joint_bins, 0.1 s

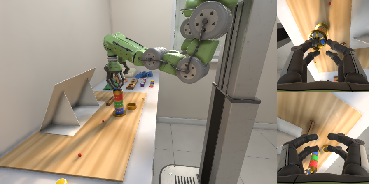R joints 10 3 80 33 68 -157 -150, 544 -279 1000, 0 0 -100, -88 -47 0, 22, tips 18 -19 130, 18 19 130, -18 19 130, -18 -19 131. L joints -30 15 73 21 121 148 -44, 509 -56 985, -7 2 -100, 96 -26 -7, 18, tips 18 16 147, 18 -18 147, -18 -16 147, -18 17 147. Torso joints 719. Base. Camera 239 777 1260, 15 -93 -34, -99 -16 -2

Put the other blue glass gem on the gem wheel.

128 128 128 128 128 128 128 45 128 128 128 128 128 128 128 128 128 128 128 128 128 129 131 125 126 130 126 33 128 128 128 128 128 128 128 128 128 128 128 128 128 128 128 128
